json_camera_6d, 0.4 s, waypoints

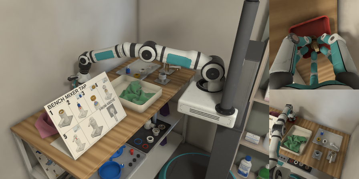R -363 4 1542, -25 78 57, 21 -53 82, 33, tips 0 -25 146, 24 -8 146, 15 20 146, -15 20 146, -24 -8 146. Base. Camera 871, -1 -85 -53
{"arm": {"position": [-0.363, 0.004, 1.542], "rotation": [-0.947, -0.321, 0.033, 0.209, -0.534, 0.820], "gripper": 0.033, "thumb": [0.000, -0.025, 0.146], "index": [0.024, -0.008, 0.146], "middle": [0.015, 0.020, 0.146], "ring": [-0.015, 0.020, 0.146], "little": [-0.024, -0.008, 0.146]}, "base": [0.000, 0.000, 0.000]}

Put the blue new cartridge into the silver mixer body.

{"arm": {"position": [-0.337, -0.056, 1.539], "rotation": [-0.950, -0.295, 0.105, 0.253, -0.523, 0.814], "gripper": 0.034, "thumb": [0.000, -0.026, 0.146], "index": [0.025, -0.008, 0.146], "middle": [0.015, 0.021, 0.146], "ring": [-0.015, 0.021, 0.146], "little": [-0.025, -0.008, 0.146]}, "base": [0.000, 0.000, 0.000]}
